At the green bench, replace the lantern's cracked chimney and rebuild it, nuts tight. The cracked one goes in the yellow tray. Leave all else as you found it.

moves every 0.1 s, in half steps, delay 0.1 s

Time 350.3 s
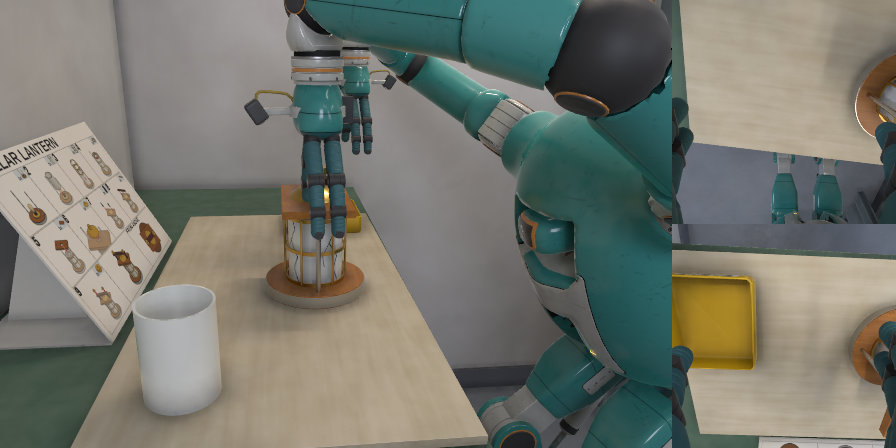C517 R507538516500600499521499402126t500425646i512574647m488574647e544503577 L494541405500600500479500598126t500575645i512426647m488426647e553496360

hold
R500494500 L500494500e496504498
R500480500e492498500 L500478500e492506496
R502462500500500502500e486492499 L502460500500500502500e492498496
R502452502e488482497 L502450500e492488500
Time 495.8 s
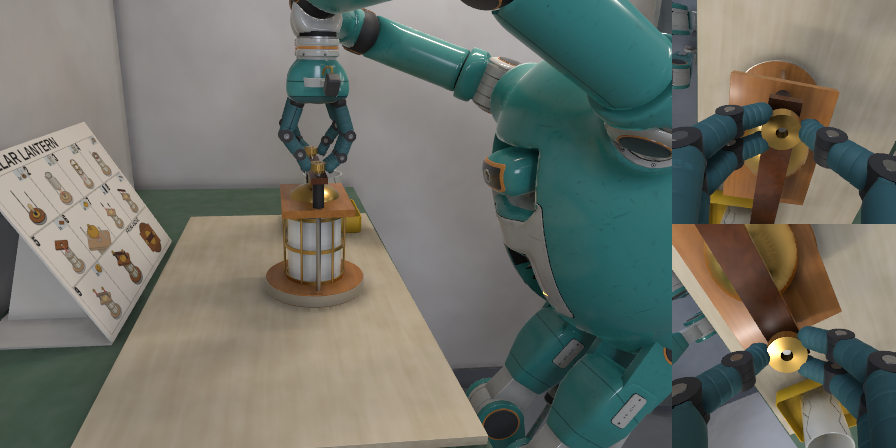C517 R488534476500600500419500558017t500483645i512518646m488516646e511484547 L493535443500600500400500506017t500518645i512484646m488483645e535476380

R498504498500620500500 L500502502500614500500
R496504499500620500500 L500502500500614500500
R496504499500620500500e508480499 L500504500500612500500
R496504499500620500500 L500502500500612502500
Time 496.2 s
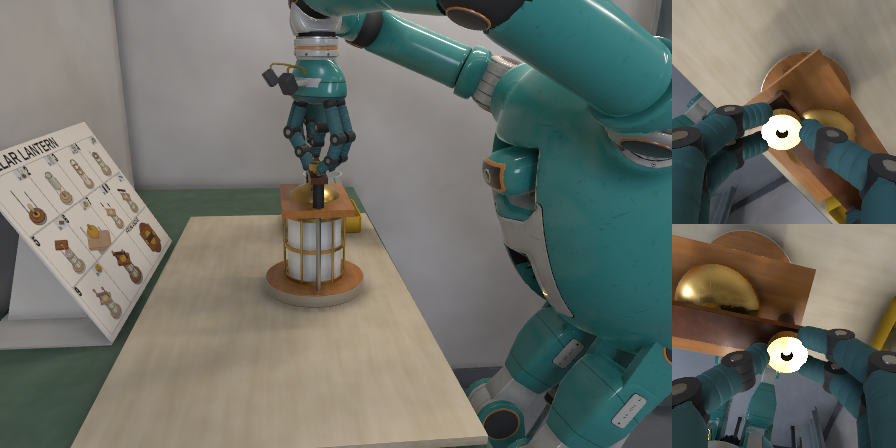C517 R488534475500600500482500598017t500483645i512518646m488516646e512480546 L493535444500600500430500571017t500518645i512484646m488483645e533480380

R496504501500622500500 L502502500500614500500
R496504501502620500500e508480497 L502504500500612500500e496516498
R496504503502620500500 L502502500500612500500
R498504504500618500500 L502502498500612500500
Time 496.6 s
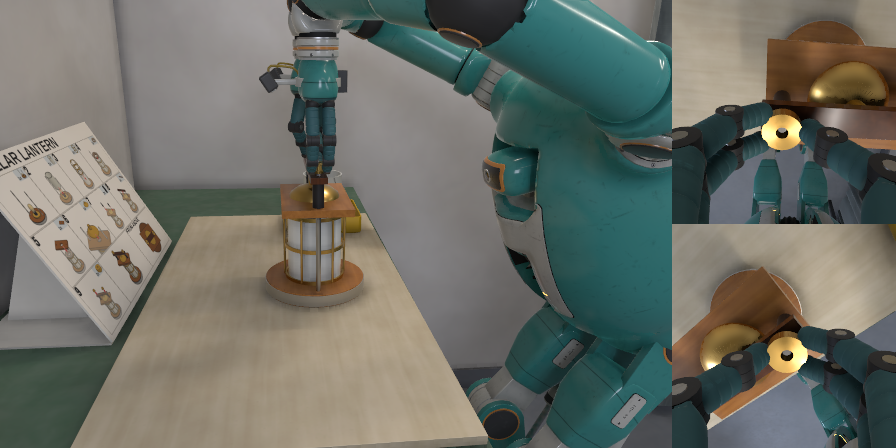C517 R488534475500600500573500568017t500482645i512517646m488516646e514476546 L493535444500600500517500599017t500518645i512484646m488483645e531483379

R498504504500620500500e510478497 L502504498500614500500
R497504506502620500500 L502502498500614500500
R499504506502620500500 L502502496500612500500
R499504506500622500500 L501502496500614500500e497514496
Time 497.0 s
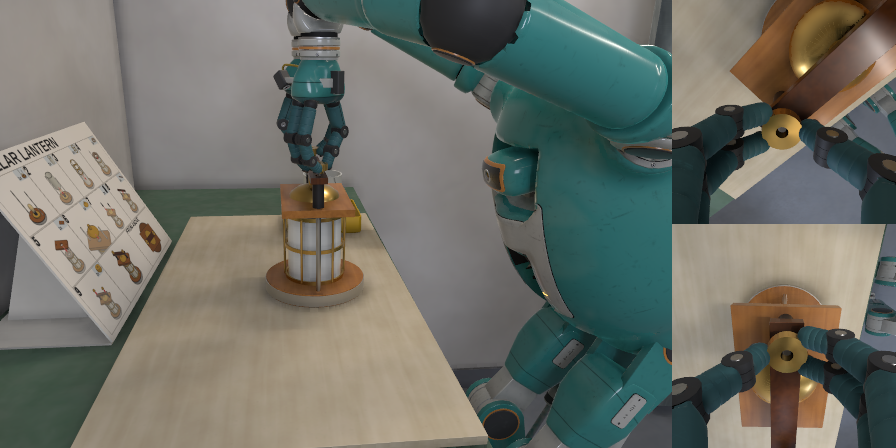C517 R487534476500600500600500498017t500482645i512517646m488516646e516472545 L493535444500600500579500561017t500518645i512484646m488483645e530488379

R499504506500620500500e515474496 L501502496500612500500
R501504506502620500500 L501502496500612500500
R501504504502618500500 L501504496500612500500
R503504504502618500500 L501504496498612500500
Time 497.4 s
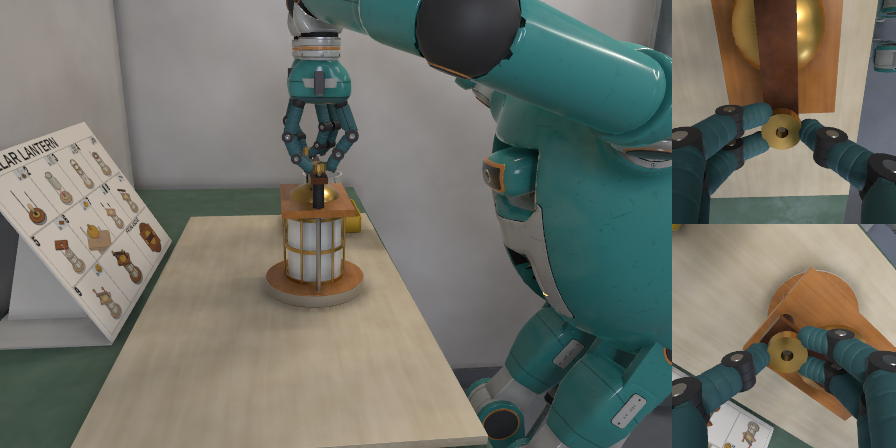C517 R487534476500600499561500421017t500483645i512518646m488516646e519466544 L493535444500600501598500482017t500518645i512484646m488483645e529491378

R503504504502612500500 L501502496498604500500
R501504504500572498500 L499502496500566500500e500502498
R501504504500526498500e506490497 L501502496500524500500
hold
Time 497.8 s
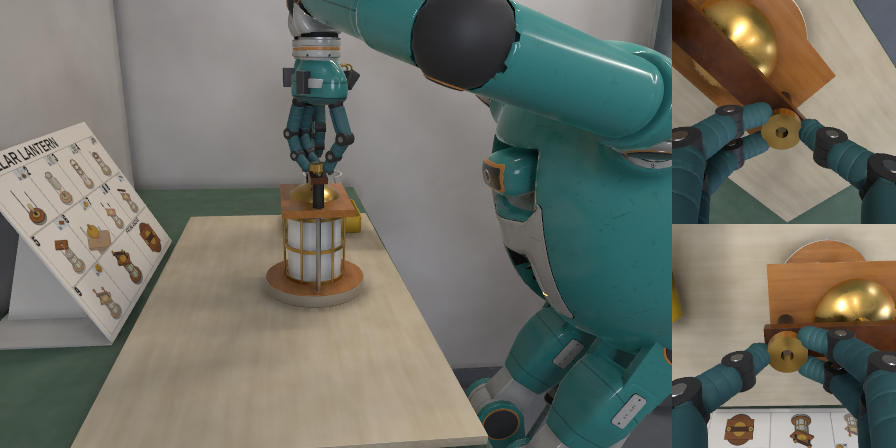C517 R487534476500600499513499401017t500483645i512518646m488517646e521463543 L493535443500600501577501436017t500518645i512484646m488483645e529492378

R502504502502500500500
Rt500518492i500483494m500486495 Lt500482493i500515495m500515495
Rt500506498i500494499m500495499 Lt500494498i500505499m500505499
R502502502t500499500i500501500m500501500 L498500498t500501500i500499500m500499500
R502500502t500498500i500502500m500502500 Lt500502500i500498500m500498500
R502500502502492500500t500497500i500503500m500503500 L500500498500492500500t500503500i500497500m500497500
